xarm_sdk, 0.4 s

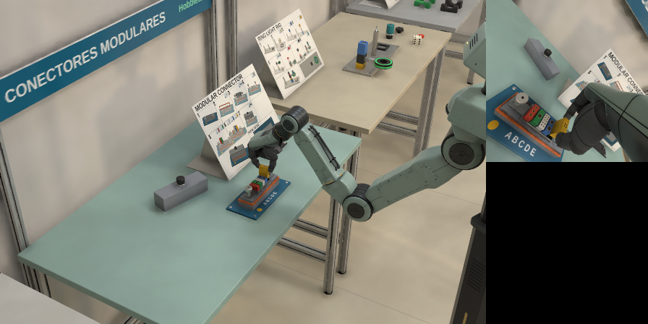R 667 264 108, 7 -16 -98, 91 40 0, 17, tips 20 29 149, 21 77 150, 8 54 75, -14 52 67. Base. Camera -816 1360 1335, 69 -47 -55, -57 -82 -1
arm.set_servo_cartesian([666.6, 264.3, 108.4, 179.8, 10.0, 113.8])
arm.set_gripper_position(128)
arm.move_thumb(19.6, 28.8, 148.8)
arm.move_index(20.6, 76.7, 150.2)
arm.move_middle(8.4, 53.8, 75.3)
arm.move_ring(-13.5, 52.1, 66.9)
base.move(0.0, 0.0, 0.0)

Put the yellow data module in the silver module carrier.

arm.set_servo_cartesian([666.7, 264.4, 98.8, 179.8, 10.0, 113.8])
arm.set_gripper_position(14)
arm.move_thumb(20.5, 40.4, 146.7)
arm.move_index(22.8, 65.8, 147.3)
arm.move_middle(8.4, 53.8, 75.2)
arm.move_ring(-13.5, 52.2, 66.9)
